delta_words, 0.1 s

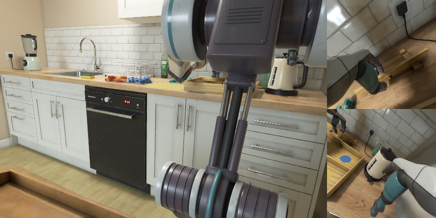R 654 24 1104, 0 100 0, 48 0 88, 119, tips 21 -14 152, 30 130 154, 6 130 155. L 398 166 1622, -1 100 0, -48 0 -88, 36, tips 21 -30 153, 30 -86 154, 6 -86 154. Base. Camera 1128, 1 25 97, 100 -3 0

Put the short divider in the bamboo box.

R right 0 L right 0 close 4t500496500i500503500m500502500
